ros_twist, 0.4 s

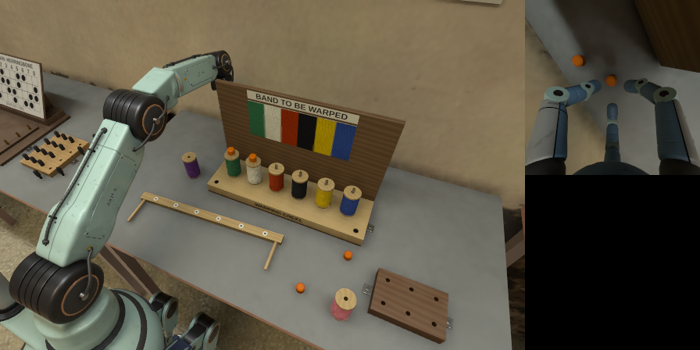R 637 -45 68, 0 -27 -96, -50 83 -24, 38, tips 0 -27 146, 23 14 146, -24 13 146. Base. Camera -62 -487 753, 59 31 -75, 43 -90 -4

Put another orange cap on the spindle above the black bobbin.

twist: {linear: {x: 0.003, y: -0.011, z: -0.034}, angular: {x: 0.00, y: 0.00, z: 0.00}}
gripper: {position: 0.039}
thumb: {thumb_x: 0.000, thumb_y: 0.000, thumb_z: 0.000}
index: {index_x: 0.000, index_y: 0.000, index_z: 0.000}
middle: {middle_x: 0.000, middle_y: 0.000, middle_z: 0.000}
cmd_vel: {linear: {x: 0.000, y: 0.000}, angular: {z: 0.000}}
